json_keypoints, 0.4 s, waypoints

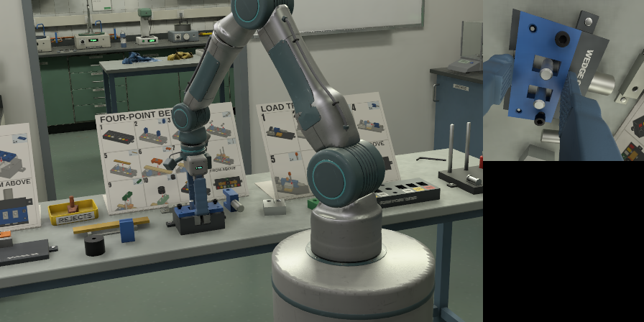R 456 250 58, 8 -1 -100, 100 4 8, 56. Base. Camera -1154 523 637, 93 -23 -28, -25 -97 -4
{"arm": {"points": [446.4, 251.2, 177.7, 418.0, 248.5, 55.1, 493.5, 251.5, 61.0]}, "base": [0.0, 0.0, 0.000]}

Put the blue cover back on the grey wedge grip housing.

{"arm": {"points": [446.9, 251.6, 176.4, 413.3, 248.7, 53.5, 498.8, 251.9, 60.0]}, "base": [0.1, 0.1, 0.000]}
